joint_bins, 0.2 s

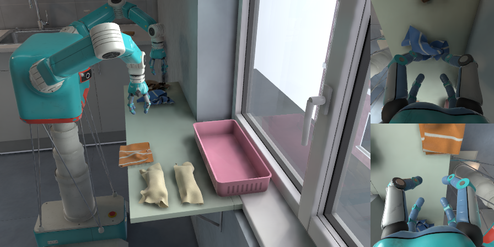R joints 117 58 -111 124 107 -60 -57, 367 -177 152, -1 -1 -100, -71 71 0, 55, tips 0 -34 123, 34 0 124, 0 34 123, -34 0 123. L joints 110 60 -107 99 -67 70 99, 481 233 172, -1 0 -100, 68 73 -1, 53, tips 0 33 123, 34 0 123, 0 -34 123, -33 0 123. Torso joints 383. Base. Camera 376 -1494 768, 12 88 -47, 99 -14 -1

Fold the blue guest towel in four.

128 128 128 128 128 128 128 111 128 128 128 128 128 128 128 128 128 128 128 128 121 115 129 115 127 124 128 88 128 126 127 126 128 127 128 130 127 130 128 127 128 128 128 128
